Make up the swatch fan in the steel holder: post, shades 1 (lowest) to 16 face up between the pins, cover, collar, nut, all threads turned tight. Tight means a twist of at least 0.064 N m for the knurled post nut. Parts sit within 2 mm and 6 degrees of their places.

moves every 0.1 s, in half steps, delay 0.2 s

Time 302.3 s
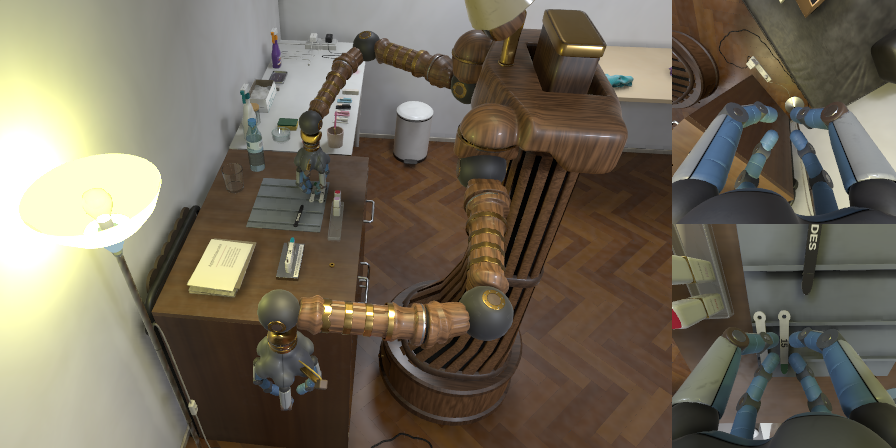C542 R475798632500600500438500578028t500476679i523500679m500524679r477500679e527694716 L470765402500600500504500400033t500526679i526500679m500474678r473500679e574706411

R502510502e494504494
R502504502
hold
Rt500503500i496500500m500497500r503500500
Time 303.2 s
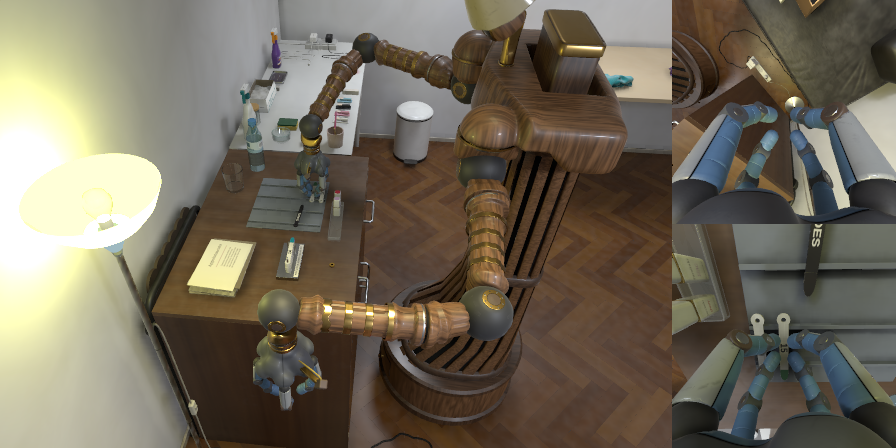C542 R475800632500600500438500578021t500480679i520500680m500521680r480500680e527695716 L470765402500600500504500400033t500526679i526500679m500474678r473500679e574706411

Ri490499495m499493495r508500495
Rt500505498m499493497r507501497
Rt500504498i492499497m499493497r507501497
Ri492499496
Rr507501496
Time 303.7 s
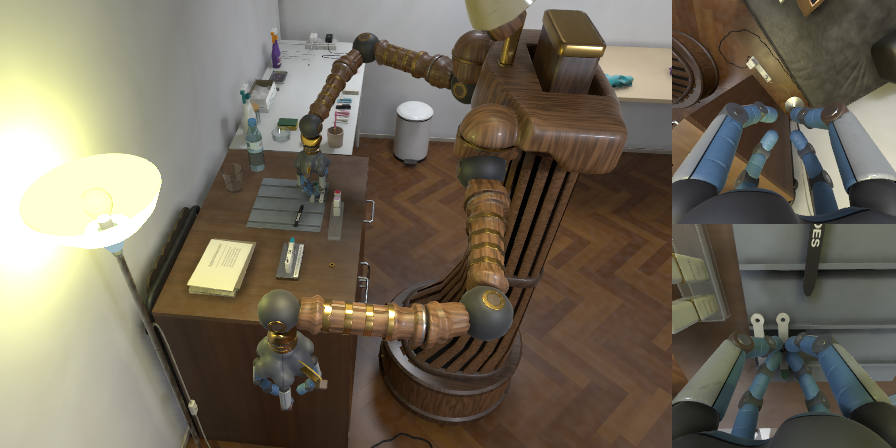C542 R475800632500600500438500578012t500484678i515501678m501516678r484499678e527695716 L470765402500600500504500400033t500526679i526500679m500474678r473500679e574706411

R502500502i493499496
R502490502
R504476502
R504456500
R502440500e502464500
R499428490e495456490
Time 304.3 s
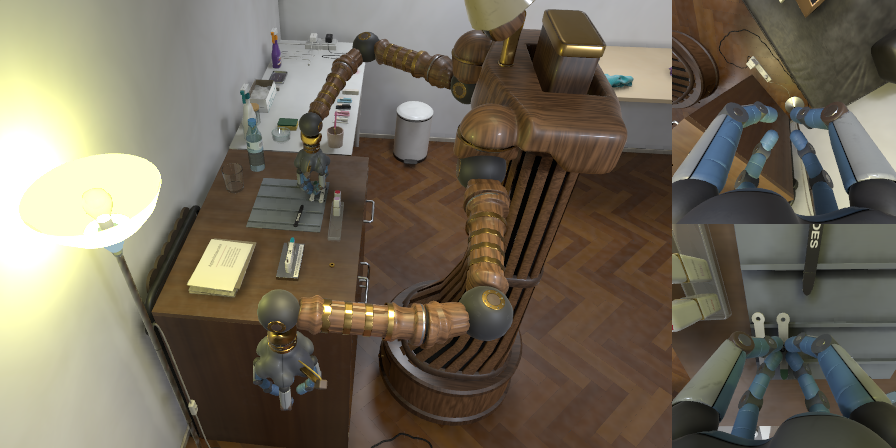C542 R475797632500600500438500578012t500484677i514501678m501516678r485498678e528693717 L470765402500600500504500400033t500526679i526500679m500474678r473500679e574706411

R498428474e486464481
R492444444500498498500e467478458
R487466417e451492440
R484484403e442502422
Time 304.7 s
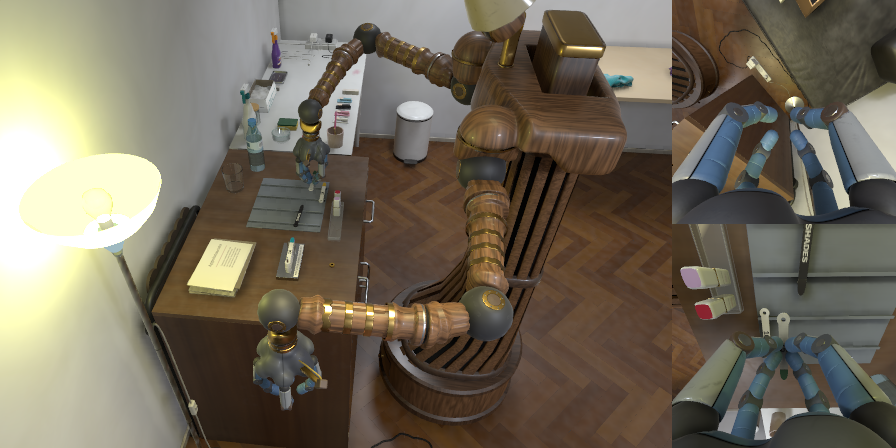C542 R475783629500600500438500578012t500484677i514501678m501516678r485498678e527685715 L470764402500600500504500400033t500526679i526500679m500474678r473500679e574706411

R484494401e443508418
R486500401498498500500e447514416
R486500401e453512417
R486498403e457510415
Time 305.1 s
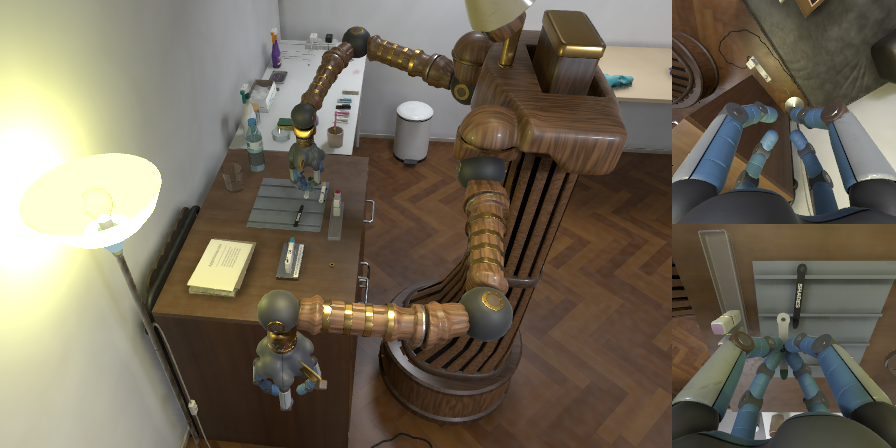C542 R471779609501600500437500578012t500484677i514501678m501516678r485498678e516685700 L470765402500600500504500400033t500526679i526500679m500474678r473500679e574706411

R484498403e461514413
R484498401e465518410
R486500401e468512404
R486500401498498502500e475510406
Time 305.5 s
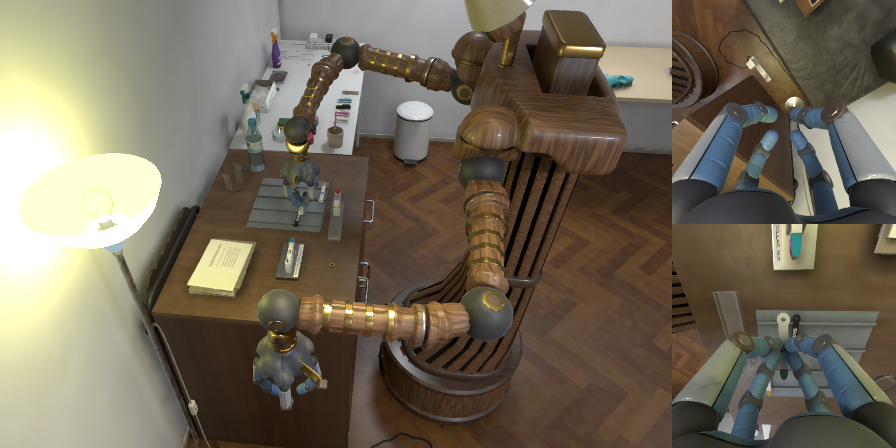C542 R466779584501600500437501577012t500484677i514501678m501516678r485498678e504688676 L470765402500600500504500400033t500526679i526500679m500474678r473500679e574706411

R484498401e478516403
R486498403e482520401
R487498407e489512405
R490502425e494512420
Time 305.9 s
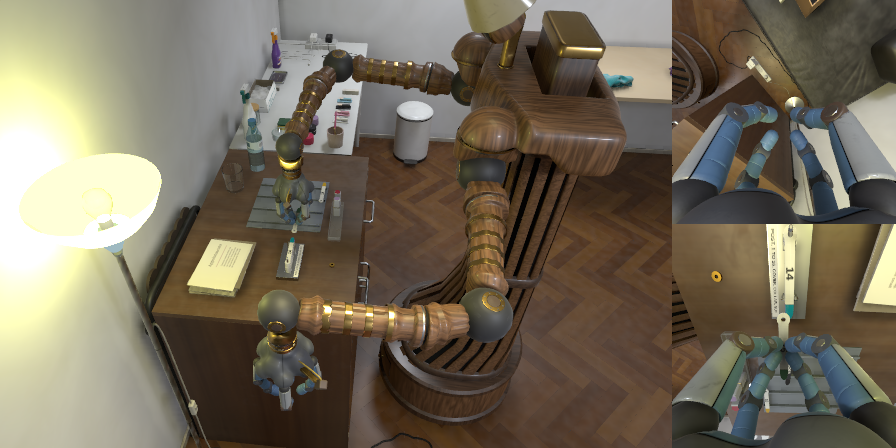C542 R462779561501600499436501577012t500484677i514501678m501516678r485498678e499690655 L470765402500600500504500400033t500526679i526500679m500474678r473500679e574706411

R494504448498498500500e497510442
R496506470e499512462
R497506484
R502506494498500502500
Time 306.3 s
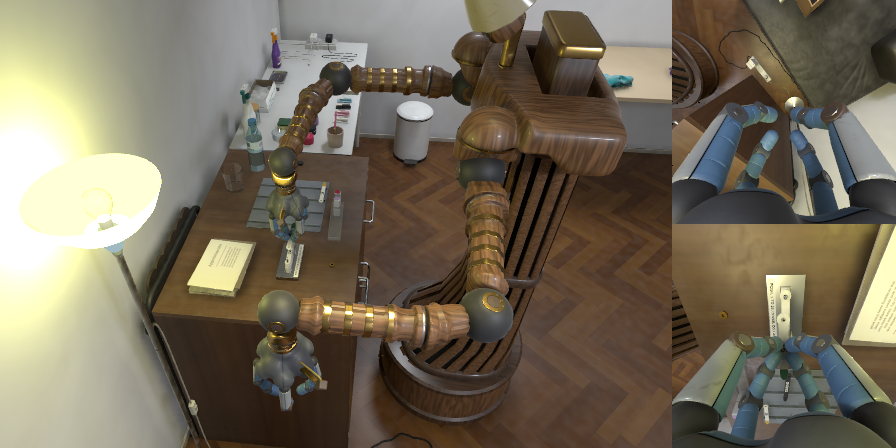C542 R460780547502600499436502576012t500484677i514501678m501516678r485498678e498691643 L470765402500600500504500400033t500526679i526500679m500474678r473500679e574706411

R502500500
hold
hold
hold
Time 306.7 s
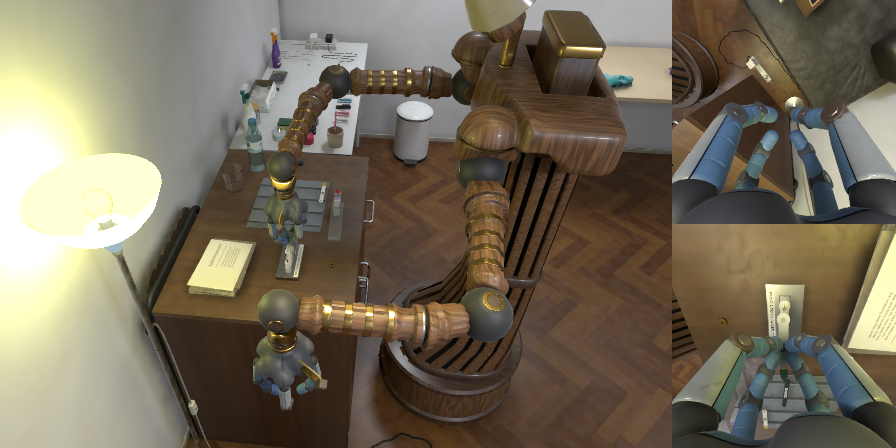C542 R459781544501600499435502576012t500484677i514501678m501516678r485498678e498693641 L470765402500600500504500400033t500526679i526500679m500474678r473500679e574706411

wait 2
R501506492500502500500
R501512484502502502500
R501512488502502502500
R502508496
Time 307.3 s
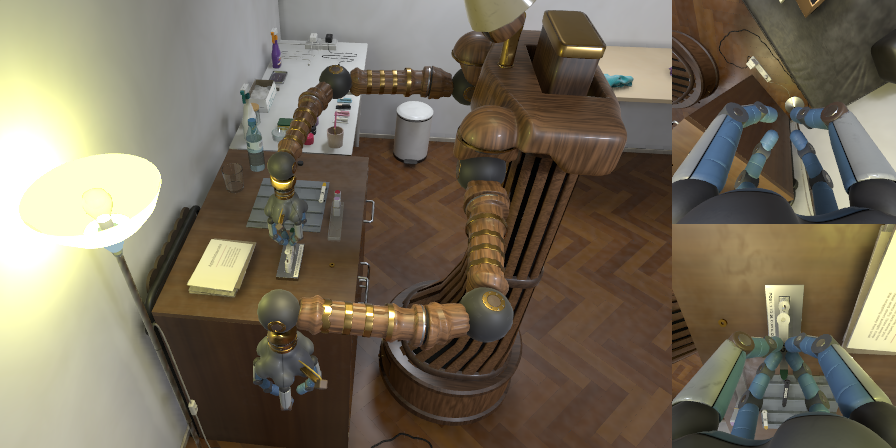C542 R459782543501600498436502577012t500484677i514501678m501516678r485498678e498693640 L470765402500600500504500400033t500526679i526500679m500474678r473500679e574706411

R502510504
R502512504
R502516504
R502516502
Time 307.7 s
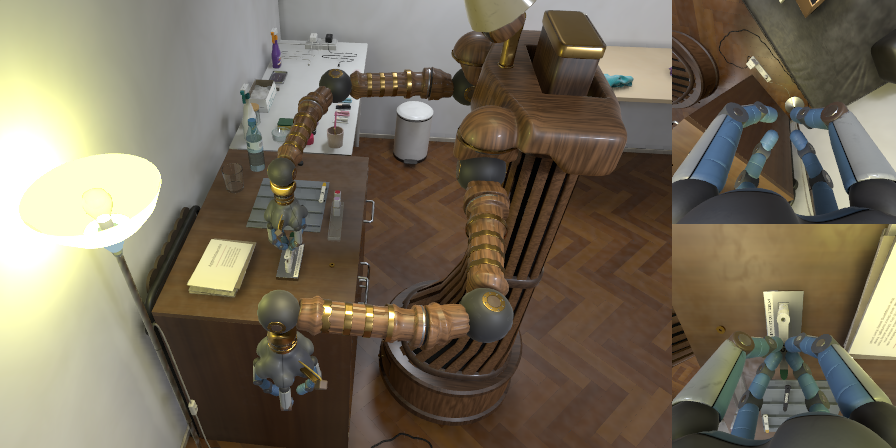C542 R459784542501600499437501577012t500484677i514501678m501516678r485498678e498695638 L470765402500600500504500400033t500526679i526500679m500474678r473500679e574706411

R502516502
R502516502
Rt500500499i498499498m499498498r503502498
Rt500493501i506499500m499506500r494502500
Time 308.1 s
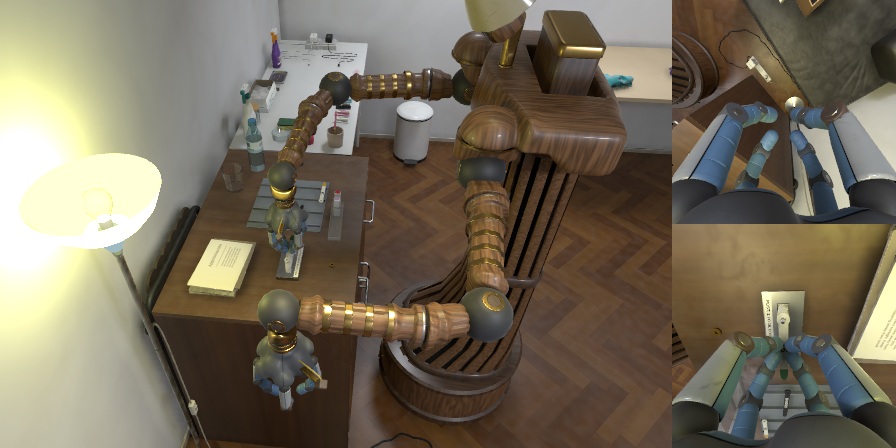C542 R459789542501600499437501577012t500484677i514501678m501516678r485498678e498698637 L470765402500600500504500400033t500526679i526500679m500474678r473500679e574706411

R504500502t500489501i512499501m499511501r489502501
Rt500489502i513499502m499512502r488502502
Rt500494501
Ri503499501m500503501r497500501
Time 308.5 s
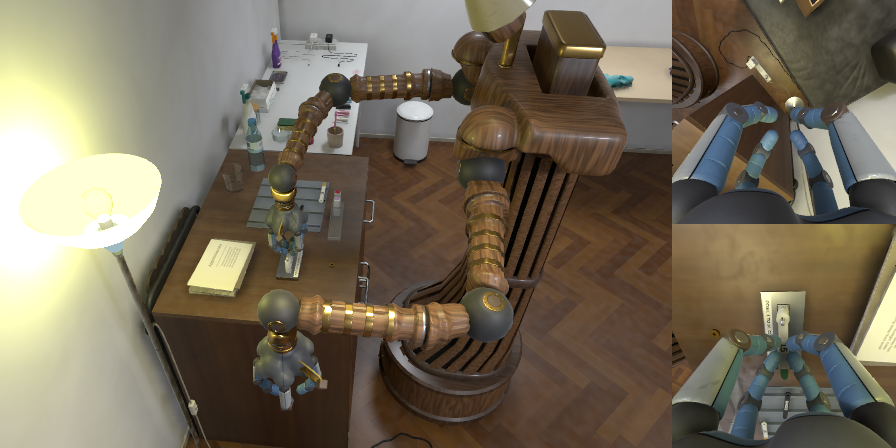C542 R459790542500600499437501577022t500478678i519501678m501520677r480500677e498698637 L470765402500600500504500400033t500526679i526500679m500474678r473500679e574706411

hold
Rt500501500
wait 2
R502480502e499488490
R502464502e499480490
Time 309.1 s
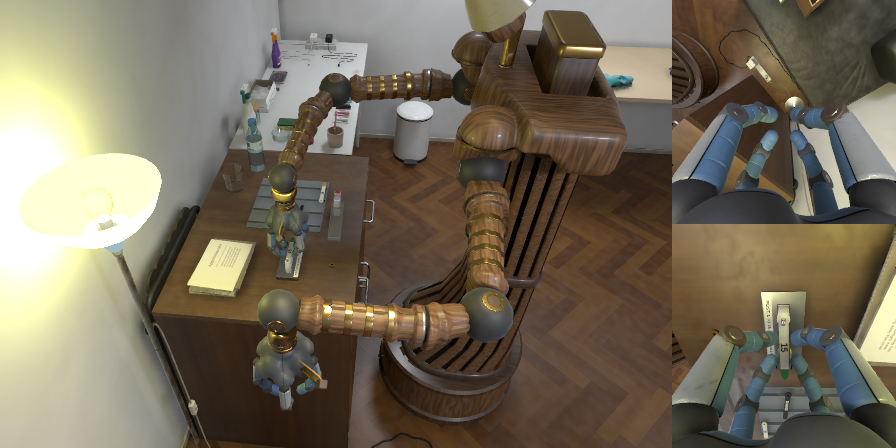C542 R459790542500600499437501577035t500473679i527500679m500528679r473500679e498698638 L470765402500600500504500400033t500526679i526500679m500474678r473500679e574706411

R502462502e499486492
R504472506e500490496
R511486533e500492526
R517498563t500503500i497500500m500497500r504500500e500496556
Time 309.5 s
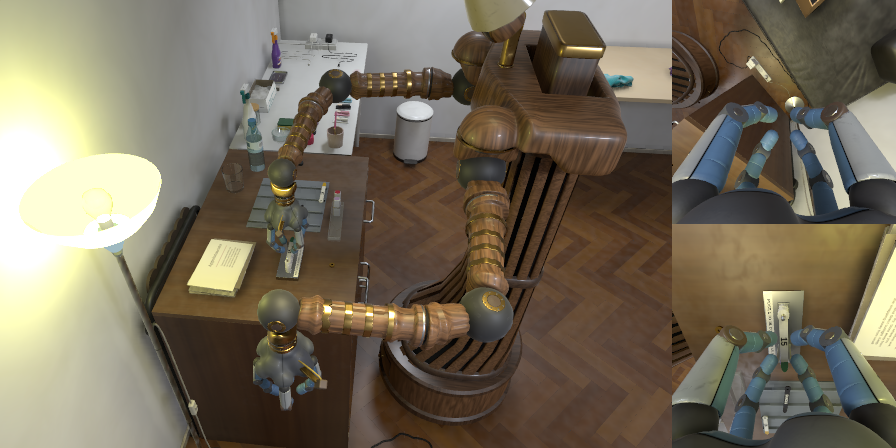C542 R459784542500600499437501577035t500473679i527500679m500528679r473500679e498694638 L470765402500600500504500400033t500526679i526500679m500474678r473500679e574706411

R523504584t500503499i495500498m500496498r504500498e504496578
R526504596t500506497i491500496m500491496r509500496e507498584
R528506600t500501500i498500500m500499500r502500500e511500587
R530504598t500502499i497500499m500497499r504500499e517494589
